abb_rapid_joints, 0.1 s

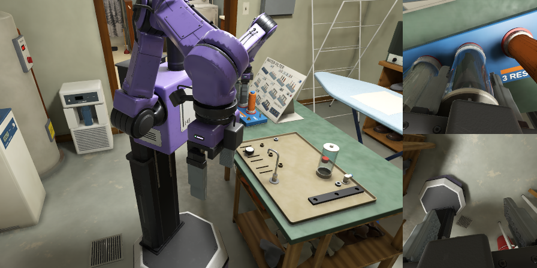R joints 170 -14 -35 100 47 -95 -8, 419 -384 416, 0 0 -100, 0 -100 0, 94. L joints 145 43 -93 102 67 -59 -89, 20 684 131, 0 0 -100, 44 -90 0, 58. Torso joints 725. Base. Camera 606 -720 736, -46 72 -51, 85 53 -1
T_ROB_R: MoveAbsJ [169.6,-14.3,-34.8,100.3,46.7,-95.5,-7.9], vmax, fine, tool0;
T_ROB_R: g_MoveTo 94.0;
T_ROB_L: MoveAbsJ [144.6,42.8,-92.6,101.6,67.1,-58.9,-88.8], vmax, fine, tool0;
T_ROB_L: g_MoveTo 57.7;
Set_torso [725.4];
Set_base [0.0,0.0,0.0];

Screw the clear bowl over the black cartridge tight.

T_ROB_R: MoveAbsJ [169.7,-14.3,-34.8,100.3,46.7,-95.4,-7.9], vmax, fine, tool0;
T_ROB_L: MoveAbsJ [149.8,42.9,-93.4,101.0,60.8,-56.4,-124.2], vmax, fine, tool0;
T_ROB_L: g_MoveTo 55.1;
Set_base [-0.2,0.0,0.0];
